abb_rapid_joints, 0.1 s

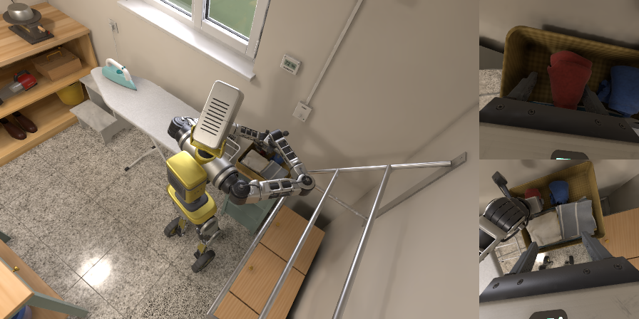R joints 95 36 -90 110 -102 83 64, 469 -98 1060, 32 6 -94, 18 -98 0, 84. L joints 65 0 -86 42 -131 63 62, 608 37 825, 37 7 -93, 18 -98 0, 82. Torso joints 474. Base. Camera -439 -486 2195, 50 32 -80, 72 -67 18
T_ROB_R: MoveAbsJ [94.9,36.1,-90.0,109.6,-102.4,82.6,64.3], vmax, fine, tool0;
T_ROB_R: g_MoveTo 84.3;
T_ROB_L: MoveAbsJ [64.7,-0.1,-85.5,42.3,-131.0,62.6,61.9], vmax, fine, tool0;
T_ROB_L: g_MoveTo 82.3;
Set_torso [473.8];
Set_base [0.0,0.0,0.0];

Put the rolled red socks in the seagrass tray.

T_ROB_L: MoveAbsJ [64.7,0.9,-85.6,43.6,-131.1,62.8,62.2], vmax, fine, tool0;
T_ROB_L: g_MoveTo 84.3;
